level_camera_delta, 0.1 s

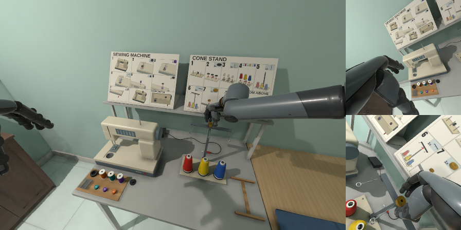R 189 402 529, 1 100 0, -23 0 97, 37, tips 16 20 123, 26 73 125, 6 74 125, -13 40 67. L -316 209 204, 4 100 6, 13 5 -99, 96, tips 17 13 122, 29 -106 123, 6 -107 125, -18 -107 121. Base. Head -3 34. Camera 727, 0 56 83, 100 0 0

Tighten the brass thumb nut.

R501500501499466501501t500500500i500500500m500501500r500500499 L499500500 B500500500
